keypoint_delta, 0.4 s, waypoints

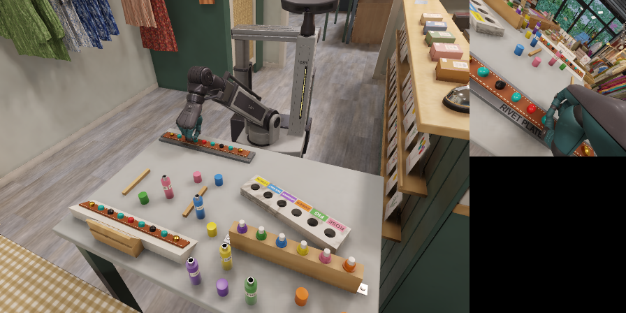R -174 558 813, 1 100 -1, -43 0 -90, 0, tips 16 42 101, 21 52 100, 7 33 71, -8 29 64, -17 31 57. Base. Camera 581, -3 62 78, 100 5 0

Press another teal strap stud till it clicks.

R520490489502500506498500498t502504499i501496498m500500501r499500501l501500501 B500500500
